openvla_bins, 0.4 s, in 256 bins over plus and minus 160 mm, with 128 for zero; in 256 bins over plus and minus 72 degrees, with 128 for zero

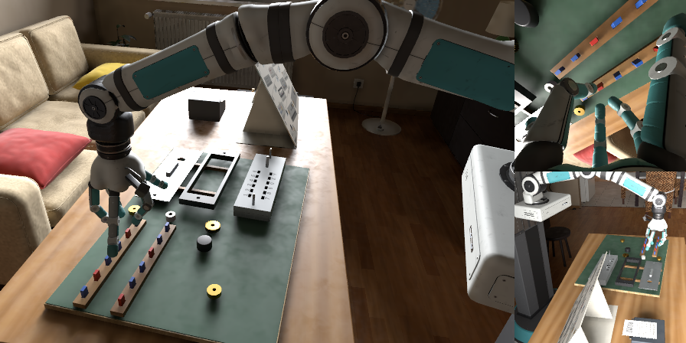R -268 91 806, -5 85 52, -98 -15 15, 27, tips 0 -22 147, 111 -36 131, 13 17 147, -12 17 147, -111 -36 131. Base. Camera 591, 5 -85 -53

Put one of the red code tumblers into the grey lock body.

128 132 130 128 128 128 43 128 128 128 128 128 128 128 128 128 128 128 128 128 128 128 128 128 128
